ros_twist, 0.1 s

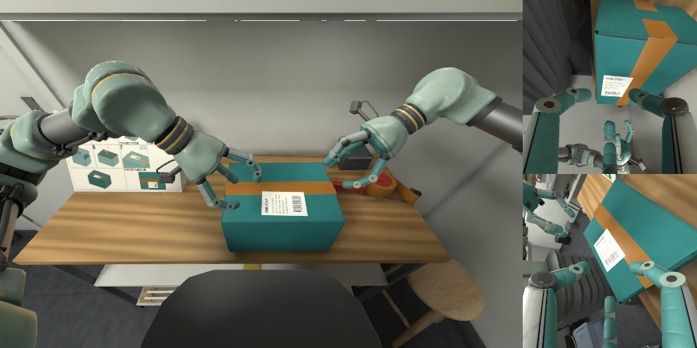R 430 -179 1067, -17 72 -67, 15 -65 -74, 66, tips 0 -42 147, 35 21 147, -35 21 147. L 375 44 1068, 7 -57 -82, 81 51 -29, 62, tips 0 39 147, 34 -19 147, -33 -19 147. Base. Head 0 45. Camera 107 0 1372, 71 0 -71, 0 -100 0

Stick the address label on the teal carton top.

right_twist: {linear: {x: -0.003, y: -0.015, z: 0.015}, angular: {x: 0.00, y: 0.00, z: 0.00}}
right_gripper: {position: 0.069}
right_thumb: {thumb_x: 0.000, thumb_y: 0.000, thumb_z: 0.000}
right_index: {index_x: 0.000, index_y: 0.000, index_z: 0.000}
right_middle: {middle_x: 0.000, middle_y: 0.000, middle_z: 0.000}
left_twist: {linear: {x: -0.005, y: 0.022, z: 0.011}, angular: {x: 0.00, y: 0.00, z: 0.00}}
left_gripper: {position: 0.070}
left_thumb: {thumb_x: 0.000, thumb_y: 0.000, thumb_z: 0.000}
left_index: {index_x: 0.000, index_y: 0.000, index_z: 0.000}
left_middle: {middle_x: 0.000, middle_y: 0.000, middle_z: 0.000}
cmd_vel: {linear: {x: 0.000, y: 0.000}, angular: {z: 0.00}}
head: {pan: 0.00, tilt: 0.00}
